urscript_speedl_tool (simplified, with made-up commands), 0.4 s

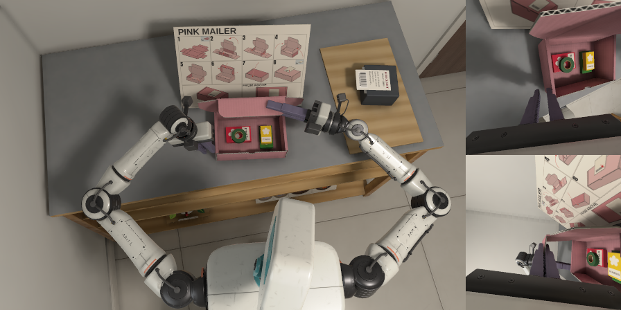R 116 1159 550, -95 1 30, 0 100 -2, 2. L -78 1305 465, 31 95 1, 95 -31 4, 18. Base. Camera 1373, 0 95 32, 100 0 0

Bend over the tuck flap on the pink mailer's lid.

right: speedl(in_tool([0.000, -0.001, -0.002, -0.01, 0.01, 0.02]), a=5)
right: rq_move(205)
left: speedl(in_tool([0.000, 0.000, 0.000, 0.00, 0.00, 0.00]), a=5)
left: rq_move(220)
set_base([0.000, 0.000, 0.000])
